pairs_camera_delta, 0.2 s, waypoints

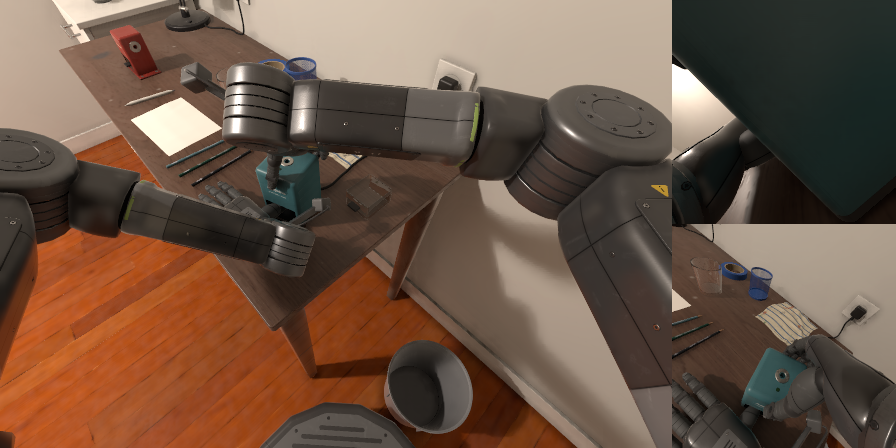R -82 -103 522, -22 47 85, 47 -72 52, 80, tips 15 -1 125, 21 94 126, 4 95 125, -13 94 121, -27 94 107. L -186 3 633, -27 27 92, 68 73 -1, 96, tips 123 -19 41, 27 -143 97, 5 -153 102, -18 -145 97, -39 -123 85. Camera 1238, -1 -59 -81

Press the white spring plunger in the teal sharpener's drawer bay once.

R: position x=+1 y=+0 z=+1 rotation rx=+0.1 ry=+0.1 rz=+0.0 grip=-15 thumb thumb_x=+0 thumb_y=+14 thumb_z=+1 index index_x=+0 index_y=-6 index_z=+0 middle middle_x=+0 middle_y=-1 middle_z=+0 ring ring_x=+0 ring_y=-3 ring_z=+0 little little_x=+0 little_y=+0 little_z=+0 | L: position x=+1 y=-2 z=+2 thumb thumb_x=+0 thumb_y=+0 thumb_z=+0 middle middle_x=+0 middle_y=+0 middle_z=+0 little little_x=+0 little_y=+0 little_z=+0
